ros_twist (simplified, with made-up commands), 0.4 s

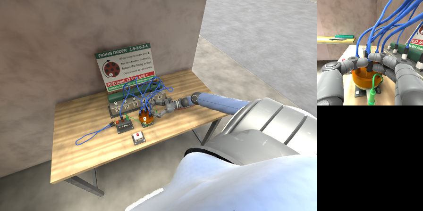R 628 -385 127, 43 90 -4, 90 -43 -1, 3, tips 0 -15 158, 15 5 160, -15 16 160. Base. Head -38 50. Camera 113 -57 900, 51 -40 -77, -62 -78 0

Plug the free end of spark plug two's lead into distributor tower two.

twist: {linear: {x: 0.000, y: 0.001, z: 0.008}, angular: {x: 0.00, y: 0.00, z: 0.00}}
gripper: {position: 0.000}
thumb: {thumb_x: 0.000, thumb_y: 0.000, thumb_z: 0.000}
index: {index_x: 0.000, index_y: 0.000, index_z: 0.000}
middle: {middle_x: 0.000, middle_y: 0.000, middle_z: 0.000}
cmd_vel: {linear: {x: 0.000, y: 0.000}, angular: {z: 0.000}}
head: {pan: 0.00, tilt: 0.00}
